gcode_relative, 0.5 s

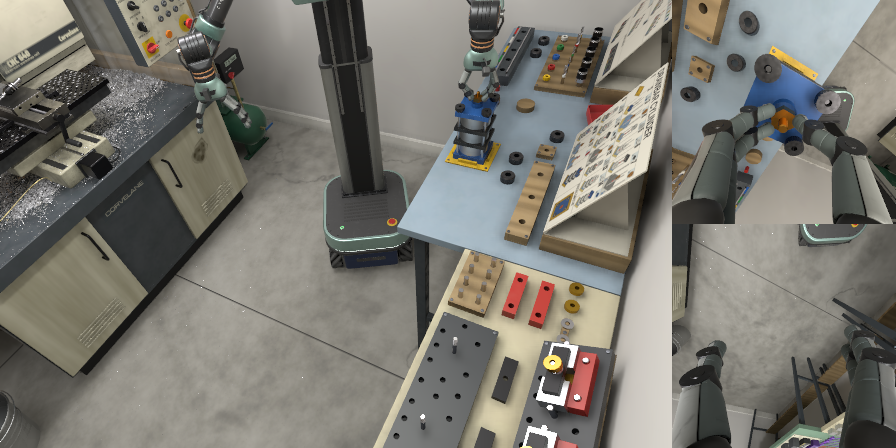R 437 -361 1098, 12 2 -99, 0 100 2, 126, tips 0 -75 146, 12 74 147, -12 74 147. L 405 392 1062, 0 0 -100, -8 -100 0, 19, tips 0 18 145, 12 -17 147, -12 -18 146. Base. Camera 1573 84 1866, -67 -11 -74, 1 99 -15

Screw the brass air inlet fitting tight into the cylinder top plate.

T2 G91 G1 X0.2 Y0.9 Z2.5 A0.1 B0.1 C-16.7 S3.9
